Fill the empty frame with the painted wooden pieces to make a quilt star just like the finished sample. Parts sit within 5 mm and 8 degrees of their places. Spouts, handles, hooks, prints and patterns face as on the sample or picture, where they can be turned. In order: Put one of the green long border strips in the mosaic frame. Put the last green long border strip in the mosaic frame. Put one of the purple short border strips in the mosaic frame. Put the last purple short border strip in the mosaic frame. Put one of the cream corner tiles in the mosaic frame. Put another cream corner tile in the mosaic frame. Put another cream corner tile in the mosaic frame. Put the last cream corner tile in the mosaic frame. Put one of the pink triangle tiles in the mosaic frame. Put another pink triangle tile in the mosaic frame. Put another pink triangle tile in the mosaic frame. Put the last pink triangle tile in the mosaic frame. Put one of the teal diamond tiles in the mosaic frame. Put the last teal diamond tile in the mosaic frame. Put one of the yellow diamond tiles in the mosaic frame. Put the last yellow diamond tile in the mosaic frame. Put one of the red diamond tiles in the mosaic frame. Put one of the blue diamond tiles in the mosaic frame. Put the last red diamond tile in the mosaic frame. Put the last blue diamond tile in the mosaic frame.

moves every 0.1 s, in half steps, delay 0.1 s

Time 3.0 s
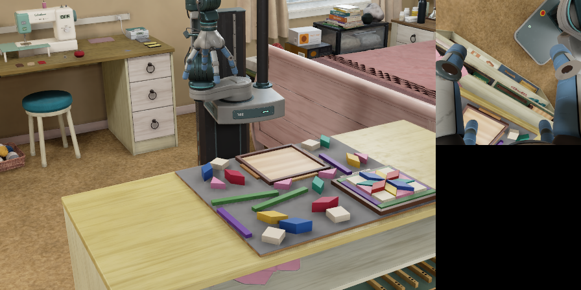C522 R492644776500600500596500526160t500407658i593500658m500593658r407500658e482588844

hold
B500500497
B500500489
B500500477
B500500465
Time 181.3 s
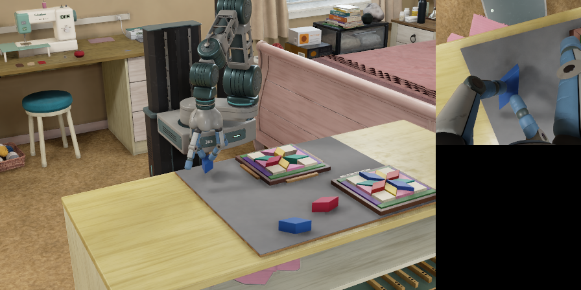C522 R489683681500600500585500447014t500483658i607500651m500516658r395500653e514580738

R565490529500464500500i503500498r496500497
R586498541500452500500i502500499r495500496
R598500546502446500500i501500499r495500496
R604500547502444498500i501500499r498500499
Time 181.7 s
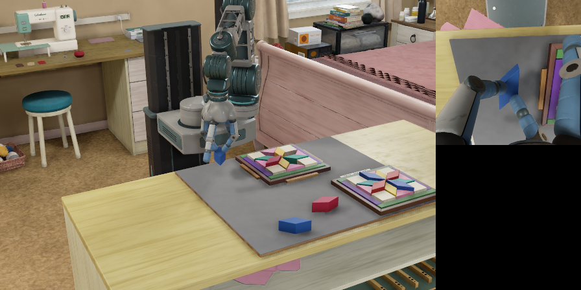C522 R501680687499600499595500469014t500484658i610500650m500517658r389500649e519579748

R604500547502442498500i503500498r502500501
R604500547500442500500i501500499r502500501
R602500548500444500500r500500499
R594500544500448498500i500500499m500494497r501500500
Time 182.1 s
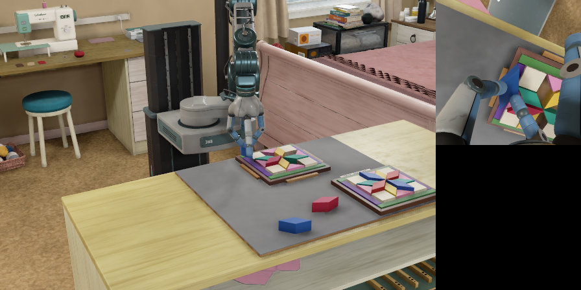C522 R523680697499600500599501510014t500484657i612500648m500517658r388500648e522579760

R577500536502456498500i500500499
R554502524502470498500
R529502512500484500500
R512502505500494500500
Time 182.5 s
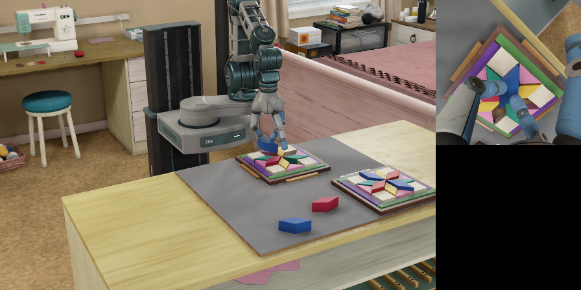C522 R540680705500600500591500541014t500484657i611500648m500517658r389500648e522579765

R504500502500498498500
hold
hold
R498500500
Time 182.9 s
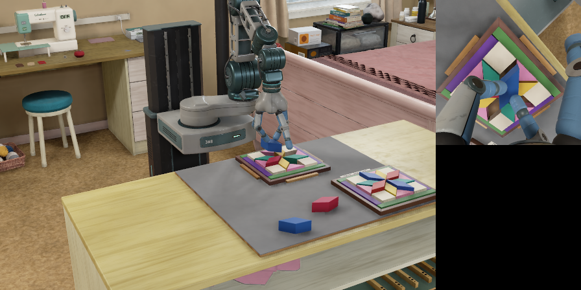C522 R541680706500600500590500544014t500484657i611500648m500517658r389500648e522579765

hold
R498502498
R498502498
R498510500
R498518500
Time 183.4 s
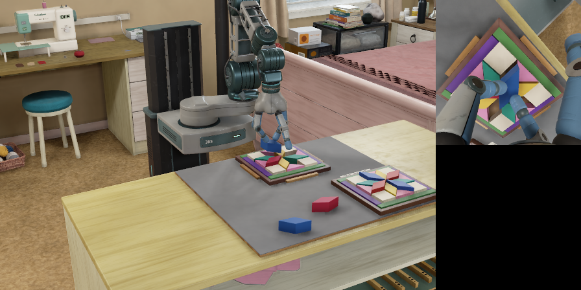C522 R541680705500600500590500544014t500484657i611500648m500517658r389500648e522579765

R500526500
R500530500
R500530500
R500526500e507508487
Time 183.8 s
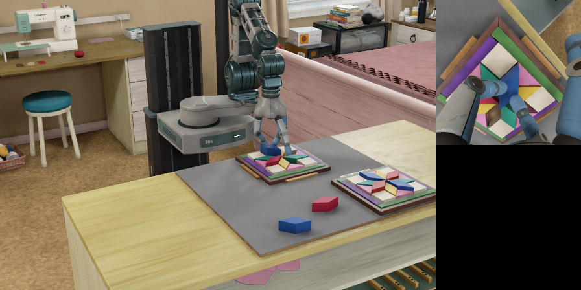C522 R541686706500600500590500544014t500484657i611500648m500517658r389500648e523579762

R500518500
R500508500
R500502498
hold
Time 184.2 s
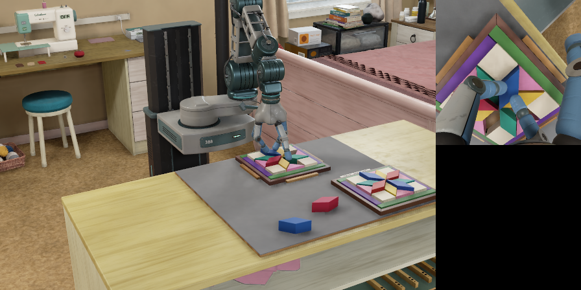C522 R541690706500600500590500544014t500484657i611500648m500517658r389500648e524580760

hold
Rt500503499i501500500m500495498r498500499
Rt500500499i507500496m500498498r495500497
Rt500497500i508500495m500502500r489500492
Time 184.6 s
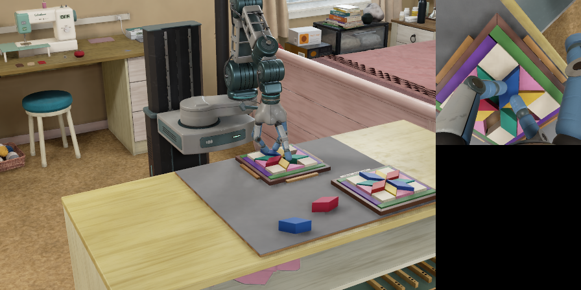C522 R541690705500600500590500544014t500484658i612500647m500516658r388500647e524580760

Rt500496500i509500493m500504500r489500491
Ri508500493
hold
hold
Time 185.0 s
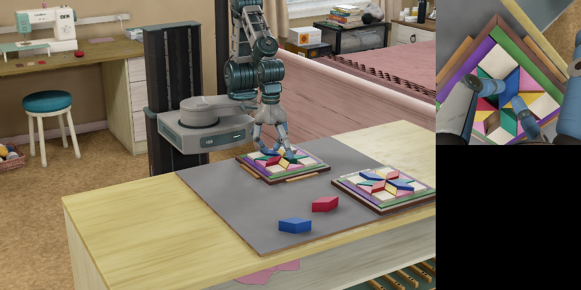C522 R541690705500600500590500544021t500480658i622500640m500520658r377500639e524580760

Ri501500499
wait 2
R500496498
R501490494500502500500
R508488477500510500500
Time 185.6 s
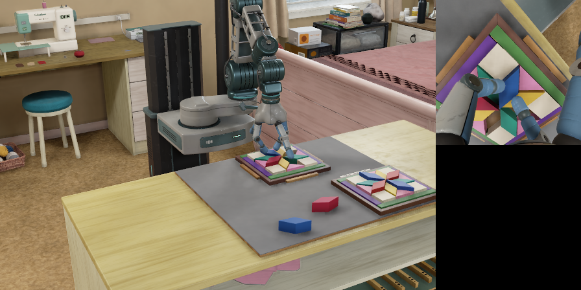C522 R541689705500600500590500543022t500479658i624500638m500520658r376500638e524580760

R516490456500518500500
R526494428500530500500
R534498405500540500500
R539500392500544500500
